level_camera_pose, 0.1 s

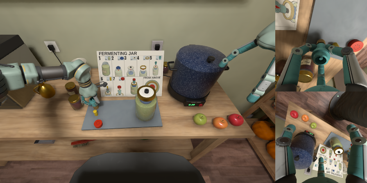R 315 212 252, 0 100 0, -100 0 -1, 142, tips 0 -82 147, 71 41 147, -71 41 147. L -261 554 433, 0 100 0, 80 0 -60, 26, tips 0 20 145, 18 -11 146, -19 -11 146. Base. Camera 619, 0 73 69, 100 0 0
R579553313500600500400500499142t500500500i500500500m500500500 L435638358500600500580500440026t500500500i500500500m500500500 B500500500

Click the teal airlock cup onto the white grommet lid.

L435635358500600500580500440022t500470481i462523466m539522467
